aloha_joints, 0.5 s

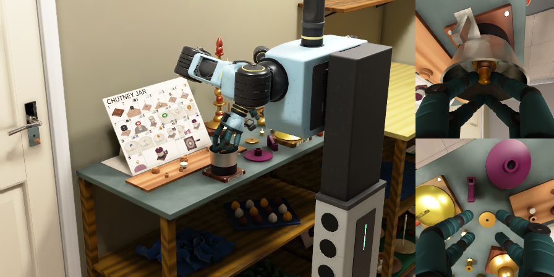R joints 49 59 -54 108 -109 95 154, 451 -280 130, 0 0 -100, 38 92 0, 30, tips 18 -23 131, 19 23 131, -19 23 131, -19 -23 132. L joints 93 -6 -118 90 -94 91 -102, 385 15 93, 16 47 -87, -95 31 -1, 13, tips 19 14 131, 19 -15 131, -19 -6 130, -19 6 130. Torso joints 737. Base. Camera -919 1446 887, 64 -67 -36, -73 -69 -1
[1.625, -0.100, -2.055, 1.577, -1.635, 1.583, -1.773, 0.12, 0.019, 0.014, 0.131, 0.019, -0.015, 0.131, -0.019, -0.006, 0.130, -0.019, 0.006, 0.130, 0.857, 1.030, -0.943, 1.877, -1.902, 1.659, 2.680, 0.27, 0.018, -0.023, 0.131, 0.019, 0.023, 0.131, -0.019, 0.023, 0.131, -0.019, -0.023, 0.132, 0.737, 0.000, 0.000, 0.000]

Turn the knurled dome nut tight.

[1.615, -0.099, -2.023, 1.517, -1.565, 1.629, -1.676, 0.24, 0.019, 0.022, 0.131, 0.019, -0.021, 0.131, -0.019, -0.018, 0.131, -0.019, 0.018, 0.131, 0.857, 1.031, -0.943, 1.876, -1.902, 1.658, 2.680, 0.27, 0.018, -0.023, 0.131, 0.019, 0.023, 0.131, -0.019, 0.023, 0.131, -0.019, -0.023, 0.131, 0.737, 0.000, 0.000, 0.000]
